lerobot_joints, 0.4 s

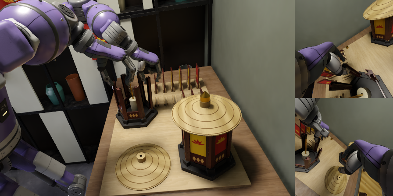R joints 130 31 -94 121 -112 81 -97, 459 -10 285, 1 0 -100, 99 17 0, 34, tips 15 22 124, 21 72 125, 4 71 125, -12 72 122. L joints 127 46 -114 110 57 -63 81, 548 163 180, 0 1 -100, -100 -8 0, 18, tips 16 -23 125, 15 -68 126, 6 -43 74, -10 -40 66. Torso joints 459. Base. Camera 589 -561 564, -8 84 -54, 99 0 -15
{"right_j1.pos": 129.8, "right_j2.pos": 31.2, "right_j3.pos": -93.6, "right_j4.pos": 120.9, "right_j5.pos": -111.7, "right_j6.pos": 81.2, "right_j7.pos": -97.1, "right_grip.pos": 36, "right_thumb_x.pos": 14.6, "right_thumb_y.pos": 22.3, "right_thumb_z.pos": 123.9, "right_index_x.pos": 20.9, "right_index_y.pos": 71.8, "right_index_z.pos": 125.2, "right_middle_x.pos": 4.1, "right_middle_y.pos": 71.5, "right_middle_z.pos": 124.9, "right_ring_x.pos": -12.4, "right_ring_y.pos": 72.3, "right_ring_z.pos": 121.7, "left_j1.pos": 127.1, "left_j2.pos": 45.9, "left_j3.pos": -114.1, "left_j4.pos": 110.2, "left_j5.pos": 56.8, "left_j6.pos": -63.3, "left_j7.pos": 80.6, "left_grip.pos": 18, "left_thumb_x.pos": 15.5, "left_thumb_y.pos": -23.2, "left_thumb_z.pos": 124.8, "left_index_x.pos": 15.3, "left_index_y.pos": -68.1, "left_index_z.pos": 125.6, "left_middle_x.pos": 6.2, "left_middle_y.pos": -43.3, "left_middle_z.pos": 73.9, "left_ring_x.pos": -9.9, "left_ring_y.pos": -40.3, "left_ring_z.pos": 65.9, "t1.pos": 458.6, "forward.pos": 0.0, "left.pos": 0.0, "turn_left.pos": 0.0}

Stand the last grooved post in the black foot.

{"right_j1.pos": 129.6, "right_j2.pos": 31.2, "right_j3.pos": -93.7, "right_j4.pos": 120.6, "right_j5.pos": -111.8, "right_j6.pos": 81.0, "right_j7.pos": -97.4, "right_grip.pos": 36, "right_thumb_x.pos": 14.6, "right_thumb_y.pos": 22.0, "right_thumb_z.pos": 123.9, "right_index_x.pos": 20.9, "right_index_y.pos": 71.9, "right_index_z.pos": 125.2, "right_middle_x.pos": 4.1, "right_middle_y.pos": 71.8, "right_middle_z.pos": 124.7, "right_ring_x.pos": -12.4, "right_ring_y.pos": 72.0, "right_ring_z.pos": 121.7, "left_j1.pos": 126.3, "left_j2.pos": 45.9, "left_j3.pos": -113.9, "left_j4.pos": 111.4, "left_j5.pos": 55.3, "left_j6.pos": -63.5, "left_j7.pos": 82.5, "left_grip.pos": 0, "left_thumb_x.pos": 18.0, "left_thumb_y.pos": -49.6, "left_thumb_z.pos": 116.9, "left_index_x.pos": 15.1, "left_index_y.pos": -68.4, "left_index_z.pos": 125.6, "left_middle_x.pos": 5.7, "left_middle_y.pos": -43.4, "left_middle_z.pos": 73.9, "left_ring_x.pos": -9.9, "left_ring_y.pos": -40.3, "left_ring_z.pos": 65.9, "t1.pos": 458.6, "forward.pos": -0.1, "left.pos": 0.0, "turn_left.pos": 0.0}
